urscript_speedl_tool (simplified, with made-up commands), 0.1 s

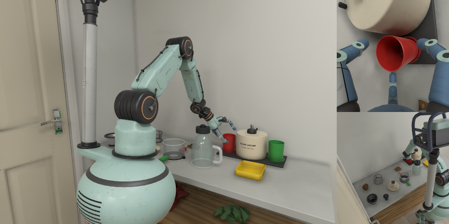R 333 345 1167, 68 73 8, -73 68 -6, 99, tips 0 -58 147, 50 29 147, -50 29 146. Base. Camera 449, 0 17 99, 100 2 0

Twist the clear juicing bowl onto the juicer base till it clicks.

speedl(in_tool([-0.004, -0.028, -0.191, -0.03, -0.06, -0.07]), a=5)
rq_move(77)
set_thumb([0.000, 0.000, 0.000])
set_index([0.000, 0.000, 0.000])
set_middle([0.000, 0.000, 0.000])
set_base([0.000, 0.000, 0.00])
